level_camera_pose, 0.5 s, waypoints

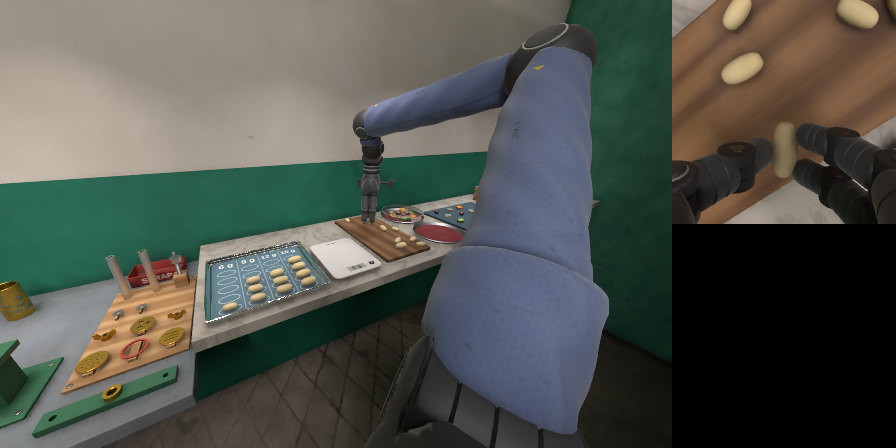R 131 320 839, 0 100 2, -21 2 -98, 15, tips 0 -19 177, 15 18 178, -15 18 178. Base. Head -56 22. Camera 407, 0 38 92, 100 0 0
R533580460500600502479502402015t500500500i500500500m500500500 B500500500 E500500

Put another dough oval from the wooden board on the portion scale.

R512581427500600500499500400000t500504499i500497499m500497499
